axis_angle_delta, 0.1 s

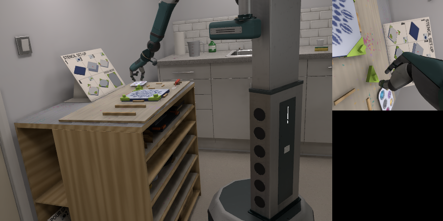R 646 295 928, 38 -24 -89, 51 86 -2, 14, tips 15 26 125, 15 67 126, 7 44 74. Base. Camera -869 1216 1227, 77 -57 -28, -61 -79 -9

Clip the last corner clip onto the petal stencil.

position: 0.2 -0.3 0.0; rotation: 0.30 0.12 -0.95 0.2; gripper: 1.4; thumb: 0.0 0.0 0.0; index: 0.0 0.0 0.0; middle: 0.0 -0.1 -0.1
base: 0.0 0.0 0.0
